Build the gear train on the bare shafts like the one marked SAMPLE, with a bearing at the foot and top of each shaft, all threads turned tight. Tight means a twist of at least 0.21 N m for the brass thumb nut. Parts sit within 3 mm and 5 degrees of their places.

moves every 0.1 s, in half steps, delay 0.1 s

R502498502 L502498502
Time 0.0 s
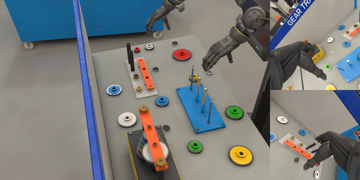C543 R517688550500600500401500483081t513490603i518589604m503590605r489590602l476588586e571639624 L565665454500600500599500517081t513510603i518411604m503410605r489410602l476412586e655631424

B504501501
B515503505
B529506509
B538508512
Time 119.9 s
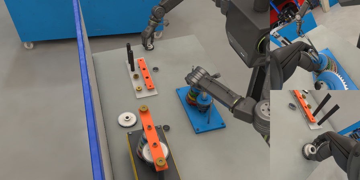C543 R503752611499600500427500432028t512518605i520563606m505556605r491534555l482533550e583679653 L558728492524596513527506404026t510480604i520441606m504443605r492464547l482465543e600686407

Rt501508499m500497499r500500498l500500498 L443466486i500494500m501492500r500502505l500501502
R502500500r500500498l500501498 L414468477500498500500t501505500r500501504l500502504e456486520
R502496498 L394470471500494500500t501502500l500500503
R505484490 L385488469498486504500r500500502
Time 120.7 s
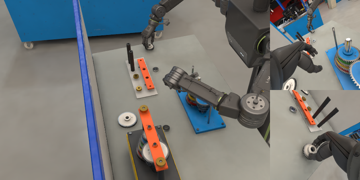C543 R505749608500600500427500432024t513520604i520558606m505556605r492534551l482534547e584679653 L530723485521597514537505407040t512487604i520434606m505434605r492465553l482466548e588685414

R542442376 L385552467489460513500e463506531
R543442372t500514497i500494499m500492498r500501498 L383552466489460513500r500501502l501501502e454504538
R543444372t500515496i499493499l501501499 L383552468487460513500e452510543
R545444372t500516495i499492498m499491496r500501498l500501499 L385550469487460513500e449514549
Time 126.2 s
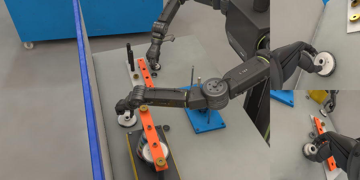C543 R511752564500600500453500412032t512516604i521565605m505557603r492534551l482533546e562683642 L474746470500600500584500446040t512487604i520434606m505434605r492466556l482467550e564691441

R525424428500502500500r500500498l500501498e470478479
R531414409
R532412399
R536412395500502500500r500501498l500501499
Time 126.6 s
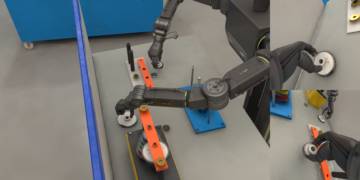C543 R515740552500600500452500412032t512516604i521565605m505557603r492534549l482534544e558680639 L474746470500600500584500446040t512487604i520434606m505434605r492466556l482467550e564691441

R541414393500504500500
R547418394
R553420395498504500500
R561426395r499501499l500501499e442464416
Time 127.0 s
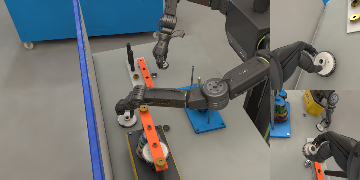C543 R521726535500600501450501413032t512516604i521565605m505557603r492535547l482535543e549676630 L474746470500600500584500446040t512487604i520434606m505434605r492466556l482467550e564691441

R569432396498504500500e445460410
R576438397
R582444400500504502500
R590450402
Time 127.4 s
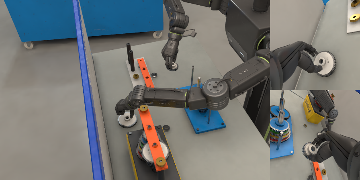C543 R532715518500600500449500414032t512516604i521565605m505557603r491536547l481536543e539670616 L474746470500600500584500446040t512487604i520434606m505434605r492466556l482467550e564690441

R594456405 L504498500
R598462407498502500500e478446375
R597468413498502500500e494422377
R583476430e508416394
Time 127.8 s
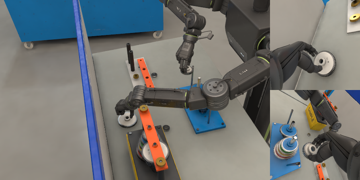C543 R547708502500600500447500415032t512516604i521565605m505557603r491536547l481536543e533663596 L474746470500600500584500446040t512487604i520434606m505434605r492466556l482467550e564690441

R565482450500502500500e512436421
R543488470e509464451
R526492484e505486472
Re501496488
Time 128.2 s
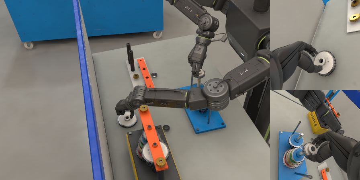C543 R557706493500600501446500416032t512516604i521565605m505557603r491536547l481536543e534651580 L474746470500600500584500446040t512487604i520434606m505434605r492466556l482467550e564690441

hold
hold
hold
hold
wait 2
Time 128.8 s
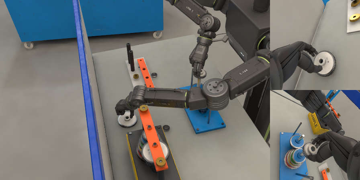C543 R558706493500600500446500416032t512516604i521565605m505557603r491536547l481536543e534651578 L474746470500600500584500446040t512487604i520434606m505434605r492466556l482467550e564690441

R502498504
hold
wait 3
R504516502 L504512502
R506534503 L504526502
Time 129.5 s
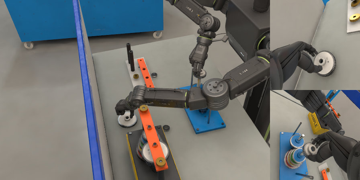C543 R558706493500600500446500416032t512516604i521565605m505557603r491536547l481536543e534651579 L474746470500600500584500446040t512487604i520434606m505434605r492466556l482467550e564690441

R506548503 L504534502
R504552502 L504532502
R502558502 L504524502
R502562504 L504516502
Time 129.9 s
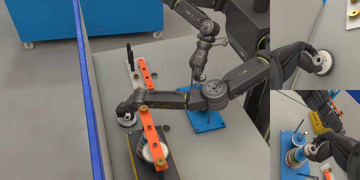C543 R558713493500600500446500416032t512516604i521565606m505557603r491536547l481536543e533655578 L474751470500600500584500446040t512487604i520434606m505434605r492466556l482467550e564693442

R502558502t501511498i499493499m500494499e493536493
R504548502m500493499e495530493
R502530500t501511498i499492499m500492498e496518498 Li500499499
Re498510500
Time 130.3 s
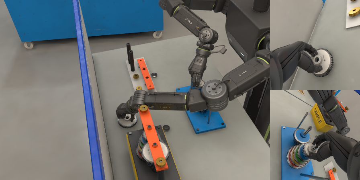C543 R558722493500600500446500416023t512523604i520559605m505557604r491536547l481536543e532661576 L474753470500600500584500447040t512487604i520435606m505435605r492466556l482467550e564694443

R504504500 Lt501500500
hold
hold
Rt502508498i499495499m500495498 L506504501500502500500t501497500i500502500m500502500
R504500502t501503500i500498500m500498500 Lt501492500i500508500m500508500
